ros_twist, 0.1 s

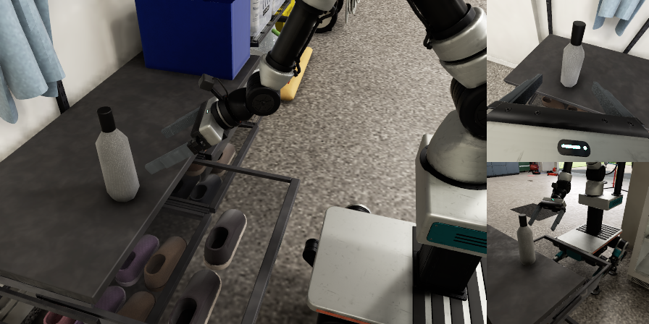R 648 100 770, 81 19 -55, 22 -98 -2, 128. Camera 239 756 1320, 24 -75 -62, -95 -31 0

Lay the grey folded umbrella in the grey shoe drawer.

twist: {linear: {x: 0.029, y: -0.017, z: -0.032}, angular: {x: 0.05, y: -0.37, z: 0.05}}
gripper: {position: 0.128}
